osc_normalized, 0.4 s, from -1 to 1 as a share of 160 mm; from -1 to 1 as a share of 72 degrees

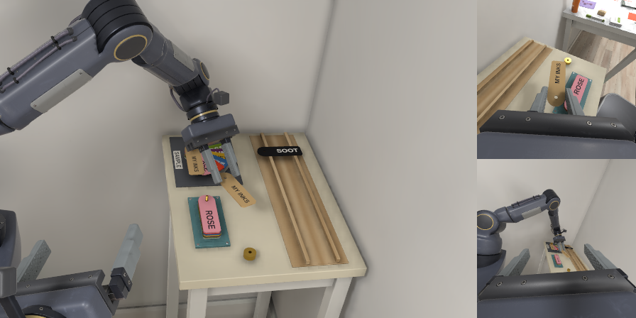R 371 -81 343, 5 100 -7, 92 -1 38, 110. L 518 398 83, 46 -60 -66, -79 -61 -1, 35. Base. Camera 525 -519 825, 1 80 -61, 99 6 10

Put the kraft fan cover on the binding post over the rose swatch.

[0.000, 0.000, 0.000, 0.000, 0.000, 0.000, -1.00, -0.166, -0.122, -0.056, 0.002, -0.002, -0.223, 0.51, 0.000, 0.000, 0.000]
